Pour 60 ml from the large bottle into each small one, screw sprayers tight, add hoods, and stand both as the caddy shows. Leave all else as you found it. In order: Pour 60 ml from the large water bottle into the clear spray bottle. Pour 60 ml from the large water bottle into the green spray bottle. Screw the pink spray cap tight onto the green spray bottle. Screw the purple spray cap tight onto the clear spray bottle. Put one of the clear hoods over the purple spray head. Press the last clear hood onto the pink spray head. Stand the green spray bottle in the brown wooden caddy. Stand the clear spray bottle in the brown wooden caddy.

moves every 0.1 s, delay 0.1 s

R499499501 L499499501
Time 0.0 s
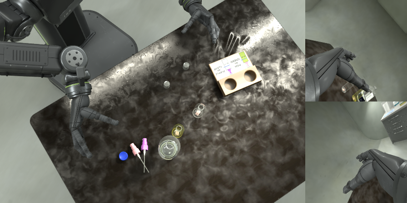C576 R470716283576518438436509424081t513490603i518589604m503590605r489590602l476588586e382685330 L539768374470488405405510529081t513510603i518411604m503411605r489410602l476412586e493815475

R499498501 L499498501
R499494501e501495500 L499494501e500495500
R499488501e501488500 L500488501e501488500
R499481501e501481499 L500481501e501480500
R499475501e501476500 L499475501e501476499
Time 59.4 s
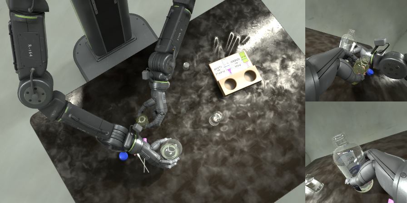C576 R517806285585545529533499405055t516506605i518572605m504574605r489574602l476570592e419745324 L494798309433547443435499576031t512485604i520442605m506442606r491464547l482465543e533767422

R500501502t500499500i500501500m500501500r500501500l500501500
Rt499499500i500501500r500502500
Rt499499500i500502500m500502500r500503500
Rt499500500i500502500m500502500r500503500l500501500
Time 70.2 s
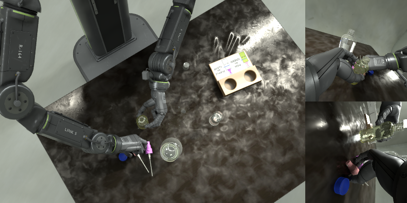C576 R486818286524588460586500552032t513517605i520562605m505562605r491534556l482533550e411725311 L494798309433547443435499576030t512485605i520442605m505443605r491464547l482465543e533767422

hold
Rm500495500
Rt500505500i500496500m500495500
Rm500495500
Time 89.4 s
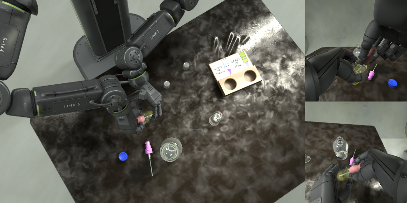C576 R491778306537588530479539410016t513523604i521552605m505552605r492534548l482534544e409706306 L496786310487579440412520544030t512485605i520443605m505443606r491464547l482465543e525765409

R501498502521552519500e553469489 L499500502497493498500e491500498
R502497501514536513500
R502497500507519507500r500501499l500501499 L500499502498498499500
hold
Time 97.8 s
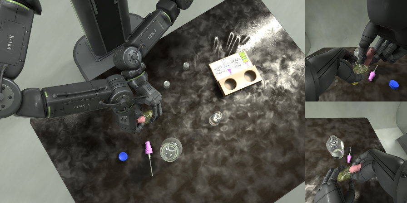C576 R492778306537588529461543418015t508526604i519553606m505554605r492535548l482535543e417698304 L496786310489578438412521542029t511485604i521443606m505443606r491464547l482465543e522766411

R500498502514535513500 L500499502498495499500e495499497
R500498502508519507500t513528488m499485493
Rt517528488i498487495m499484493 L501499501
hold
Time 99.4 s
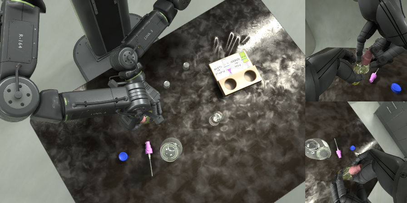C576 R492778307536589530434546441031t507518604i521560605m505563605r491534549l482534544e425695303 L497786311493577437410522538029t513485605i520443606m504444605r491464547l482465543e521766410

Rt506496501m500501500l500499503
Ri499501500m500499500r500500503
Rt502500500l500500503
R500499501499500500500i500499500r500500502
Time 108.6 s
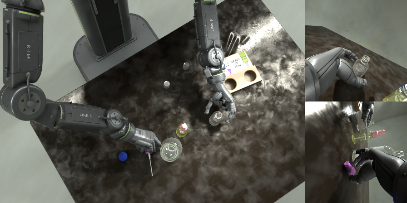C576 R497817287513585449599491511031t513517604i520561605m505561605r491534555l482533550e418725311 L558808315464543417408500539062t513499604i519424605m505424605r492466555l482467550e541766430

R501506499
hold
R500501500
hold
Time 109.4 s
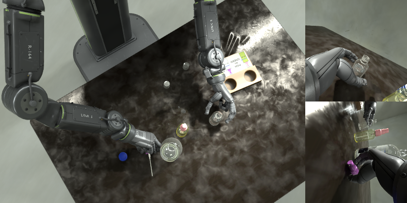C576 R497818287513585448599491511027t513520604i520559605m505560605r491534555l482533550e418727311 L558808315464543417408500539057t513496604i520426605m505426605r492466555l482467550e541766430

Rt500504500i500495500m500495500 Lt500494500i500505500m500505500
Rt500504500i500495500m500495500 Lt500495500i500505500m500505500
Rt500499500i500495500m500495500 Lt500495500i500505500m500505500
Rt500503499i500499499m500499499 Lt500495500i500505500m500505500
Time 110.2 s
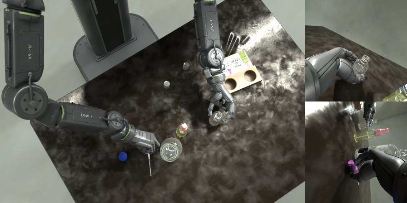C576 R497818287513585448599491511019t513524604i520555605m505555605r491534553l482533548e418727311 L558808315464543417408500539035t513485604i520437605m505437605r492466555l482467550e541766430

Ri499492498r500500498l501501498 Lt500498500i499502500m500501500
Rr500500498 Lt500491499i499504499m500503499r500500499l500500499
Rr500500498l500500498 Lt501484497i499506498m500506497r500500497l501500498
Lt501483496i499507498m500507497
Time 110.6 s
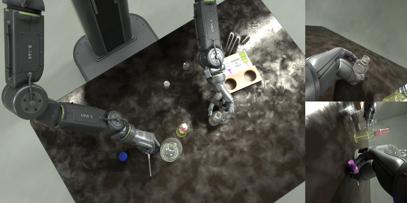C576 R497818287514585448599491511018t513524604i520554605m505555605r492534551l482534546e418727311 L558808315464543417408500539033t513484604i520439605m505439605r492466554l482467549e541766430

Rm500493497r500500498l500500498 Lt501483496i499509498m500509497l501500498
Lr500500498l501500498
Lr500500498
Rr500501498l500501498 Lm499508498r500500498l500500498
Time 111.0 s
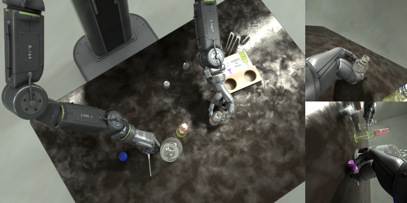C576 R497818287513585448599491511018t513524604i520554605m505555605r492534549l482534544e418727311 L558808315464543417408500539031t513483604i520439605m506439605r492466552l483467547e541766430

hold
Lr500500498l500500498
R500495501
R500489501500501500500
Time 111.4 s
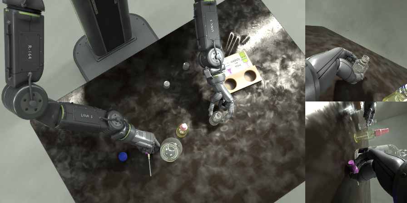C576 R497817287514585448599491511018t513524604i520554605m505555605r492535547l482535543e418727311 L558808315464543417408500539031t513483604i520439605m505439605r492466550l482467545e541766430

R499481501501501500500r500501499e500483492 Lr500499498l500499499
R498476501503501499500e497478491
R496472500507503498500 L500494501
R493470499511505496500 L499489501
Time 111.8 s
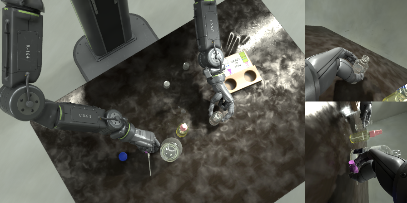C576 R496810287514587452599489508018t513524604i520554605m505555605r492536547l482535543e417720309 L558808315464543417408500539031t513483604i520439605m505439605r492465548l482466544e542765430

R491469499515507495500 L494483502500501500500
R489468499518508494500 L486482505500504500500r500499499l500499499
R488468499520508493500 L472485511500509500500
R488468499521508493500 L458490515499513500500e513495516
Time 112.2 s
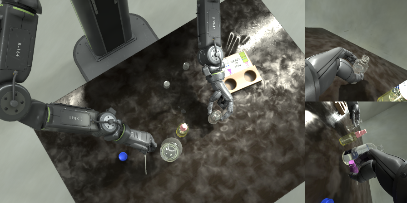C576 R494801287516593467598483498018t513524604i520554605m505555605r492536547l482535543e410713308 L554803316461543418410500543031t513483604i520439605m505439605r492465547l482465543e547763433

R488469499521508493500 L447494516499516500500e510496515
R488469499521509493500 L442496514500518500500e507497510
R490470500521509493500 L440497508500519500500e506497501
R492470501521509493500 L439498502500519501500e506497491
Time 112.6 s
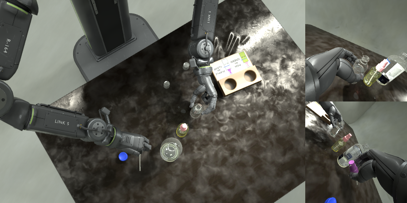C576 R490791287522597488596477483018t513524604i520554605m505555605r492536547l482535543e402706308 L535801321447543427419500559031t513483604i520439605m505439605r492465547l482465543e549762438

R495471504521508493500t500515496 L439498493500519501500
R497471505521508493500 L440498487500519501500
R501471508521508493500 L442497483500518500500
R504472510521509493500 L446498483500517500500
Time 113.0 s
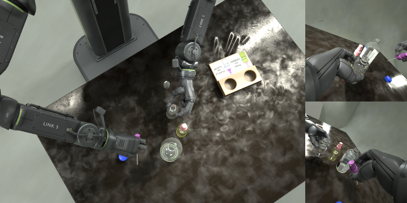C576 R489781289529595509591475468018t512524604i520554605m505555605r492536547l482535543e398700309 L514801318432542440433500575031t513483604i520440605m505439605r492465547l482465543e550762430

R507473512520509493500 L455497486500514500500
R509474514520509493500 L466498489500511500500
R510474514521508493500 L481498494
R510473515521508493500
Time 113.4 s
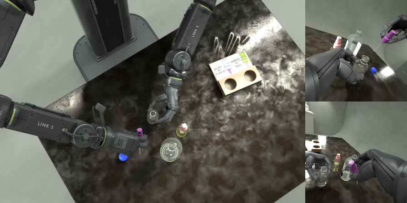C576 R492772294539588527585477453018t512524604i520554605m505555605r492536547l482535543e397697309 L501801314425542449444500583031t513483604i520439605m505439605r492465547l482465543e549761421

R510474515521508493500 L498499500
R510474515520509493500 L500499501500501500500
R509476516521509493500
R509478516521508493500
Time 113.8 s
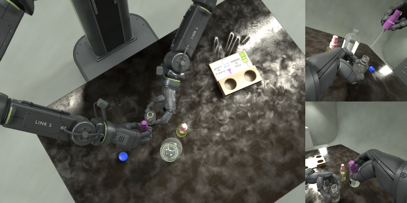C576 R495764299549576542578483440018t512524604i520554605m505555605r492536547l482535543e395695310 L500800314424542450445500584031t513483604i520439605m505439605r492465547l482465543e550761420

R508485519521508493500
R506493523520508493500
R504502526520508493500
R502508526519508494500
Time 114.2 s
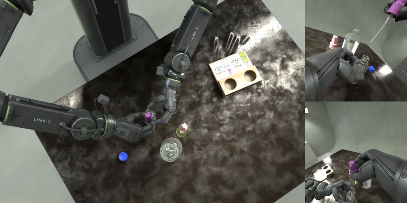C576 R498760306559560554571492430018t512524604i520554605m505555605r492536547l482535543e392700312 L501801314424542451445500584031t513483604i520439605m505439605r492465547l482465543e550761420

R500510523515507495500
R500508518511505496500
R500505511507503497500
R500502506
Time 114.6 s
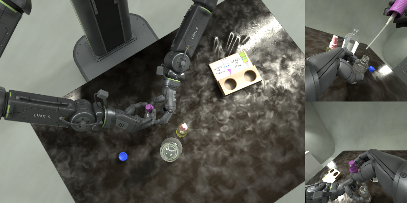C576 R498762312566548558566500425018t512524604i520554605m505555605r492536547l482535543e389708315 L500800314424543451445500584031t513483604i520439605m505439605r492465547l482465543e550761420

hold
hold
hold
hold
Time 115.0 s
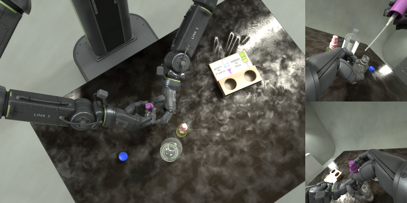C576 R498763312566547558566500425018t512524604i520554605m505555605r492536547l482535543e389709315 L501801314424542451445500584031t513483604i520439605m505439605r492465547l482465543e550761420

hold
R501499502
L500499502
hold
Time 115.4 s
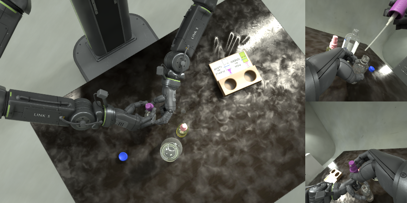C576 R498763312566547558566500425018t512524604i520554605m505555605r492536547l482535543e389709315 L500800314424542451445500584031t513483604i520439605m505439605r492465547l482465543e550761420

hold
hold
R500501502497500504500
R501503501495500507500
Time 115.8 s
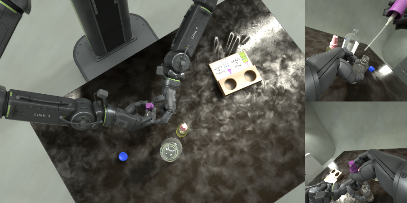C576 R498763312566548558566500425018t512524604i520554605m505555605r492536547l482535543e389709315 L500800314424542451445500584031t513483604i520439605m505439605r492465547l482465543e550761420

R502505501492500511500
R502507501490500513500
R502508501491500512500
R501510501494500508500
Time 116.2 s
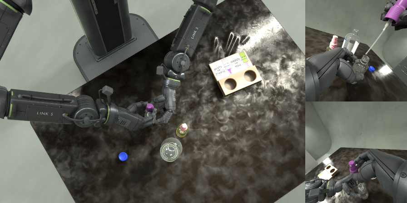C576 R499765312559561553566502425018t512524604i520554605m505555605r492536547l482535543e392705312 L500800314424542451445500584031t513483604i520439605m505439605r492465547l482465543e550761420

R501513502497500504500
R501517502t502515495m500494498
R501521503
R500525503
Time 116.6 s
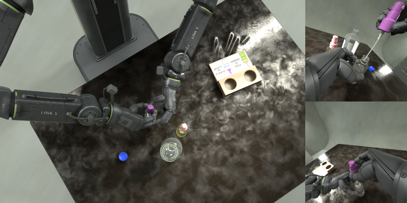C576 R499772312557565551566502425018t512524604i520554605m505555605r492536547l482535543e393708312 L500800314424542451445500584031t513483604i520439605m505439605r492465547l482465543e550761420

R500526504499500501500
R501526504497500501500
R501524505494500502500 Lt500484497i500508499r499499500
R500521504491500502500 Lt501484497i499509499m500509498
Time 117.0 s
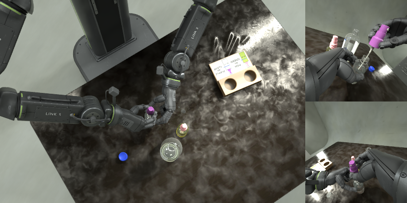C576 R499781313555567549566500425018t512524604i520554605m505555605r492536547l482535543e394715314 L500800314424543451445500584031t512483604i520440605m505439605r492464547l482465543e550761420

R500516504491500502500
R500511504492500502500
R500507503 Lt502482496i499510498m500510497
hold
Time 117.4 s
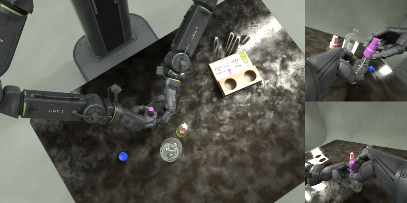C576 R499785314554572543566496425018t512524604i520554605m505555605r492536547l482535543e394720316 L500800314424543451445500584032t512484604i519440606m505439605r491464547l482465543e550761420

hold
hold
hold
R500500503496500499500
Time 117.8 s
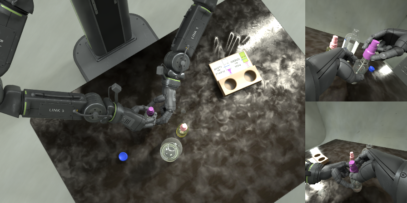C576 R499785314554572543566496425018t512524604i520554605m505555605r492536547l482535543e394721316 L500800314424542451445500584032t512484605i520440606m505439605r491464547l482465543e550761420

R499502504493499498500
R499503504493499498500
R499503502
R500503501498500499500
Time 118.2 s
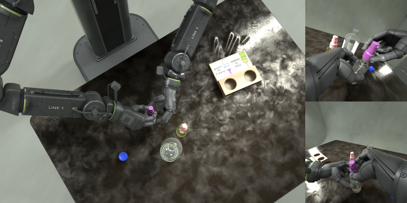C576 R499786314555574539566490426018t512524604i520554605m505555605r492536547l482535543e392724319 L500800314424542451445500584032t512484605i520440606m505439605r491464547l482465543e550761420

hold
R500501500
R499500499
R499500498
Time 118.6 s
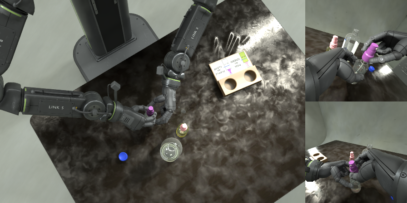C576 R499787314555574538566489426018t513524604i520554605m505555605r492536547l482535543e392725319 L501801314424542451445500584032t512484605i520440606m505439605r491464547l482465543e550761420

R499500498
hold
R500500499
R500502500503500499500
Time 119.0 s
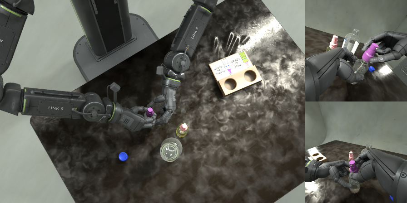C576 R498787313555574538566489426018t513524604i520554605m505555605r492536547l482535543e392725319 L500800314424542451445500584032t512484605i520440606m505439605r491464547l482465543e550761420

R500503500507500498500
R500504500510500497500
R500503500512500497500
hold
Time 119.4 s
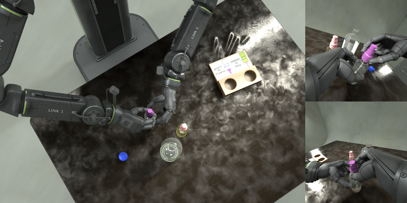C576 R499788313557568545566494425018t513524604i520554605m505555605r492536547l482535543e393724318 L500800314424542451445500584032t512484605i520440606m505439605r491464547l482465543e550761420

R500500501505500499500
hold
hold
hold
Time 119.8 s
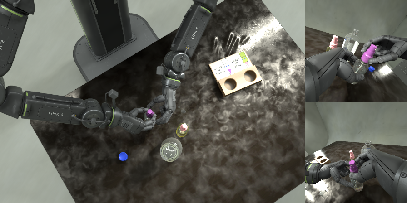C576 R499788313558566548566497425018t513524604i520554605m505555605r492536547l482535543e394724318 L500800314424542451445500584032t512484605i520440606m505439605r491464547l482465543e550761420

R500501502
R500502502
R500504501
R500504501500501500500 L500499501499499500500
